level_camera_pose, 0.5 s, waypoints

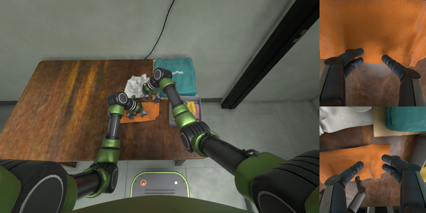R -55 788 494, 0 100 -2, 100 0 5, 39, tips 0 -29 146, 12 28 147, -12 28 147. L -142 832 405, -4 100 7, 100 3 7, 39, tips 0 29 146, 12 -28 147, -12 -28 147. Base. Head 0 60. Camera 862, 0 87 50, 100 0 0
R486697373500600498600500505039t500500500i500500500m500500500 L465708351496600507600503507039t500500500i500500500m500500500 B500500500 E500500

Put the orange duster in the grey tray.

R485697374500600498600500505040i500501500 L465711351496600507600503507040t500501500 E501500
